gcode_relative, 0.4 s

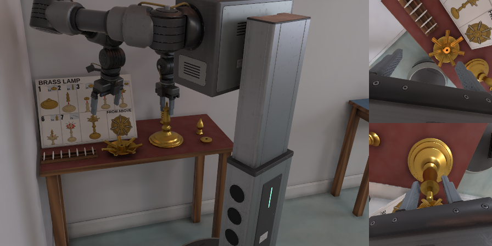R 447 -70 852, 0 0 -100, -100 -1 0, 46. L 456 234 943, 24 4 -97, 22 -98 1, 110. Base. Camera -706 910 1496, 66 -62 -42, -67 -74 4

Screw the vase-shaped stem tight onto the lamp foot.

T1 G91 G1 X-0.5 Y0.1 Z-0.1 A-0.1 B0.2 C50.6 S45.6
